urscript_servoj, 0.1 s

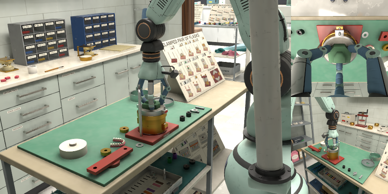R joints -2 9 126 -1 38 -58, 365 10 125, 1 0 -100, 50 87 0, 45, tips 0 -30 146, 27 15 146, -27 15 146. Torso joints 290. Base. Camera -246 839 499, 58 -75 -32, -80 -60 -4
servoj([-0.0285, 0.1630, 2.1919, -0.0091, 0.6587, -1.0144])
rq_move(174)
set_thumb([0.000, -0.030, 0.146])
set_index([0.027, 0.015, 0.146])
set_middle([-0.027, 0.015, 0.146])
set_torso([0.290])
set_base([0.000, 0.000, 0.0000])

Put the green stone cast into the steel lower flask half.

servoj([-0.0284, 0.1764, 2.1957, -0.0092, 0.6416, -1.0144])
rq_move(201)
set_thumb([0.000, -0.019, 0.142])
set_index([0.012, 0.007, 0.140])
set_middle([-0.012, 0.007, 0.140])
